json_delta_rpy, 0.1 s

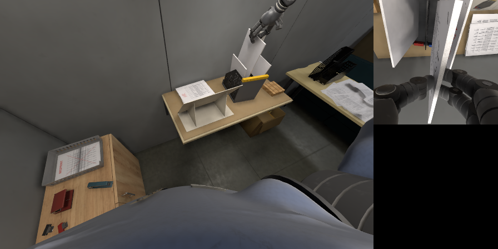R 993 -534 1365, 39 13 -91, -21 98 5, 0, tips 0 -11 174, 15 12 175, -15 10 176. Base. Head -5 56. Camera 128 -17 1730, 55 -4 -83, -9 -100 -1

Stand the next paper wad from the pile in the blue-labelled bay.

{"arm": {"position": {"x": -0.4, "y": -0.3, "z": -24.2}, "rotation": {"roll": -0.3, "pitch": 0.0, "yaw": 0.0}}}
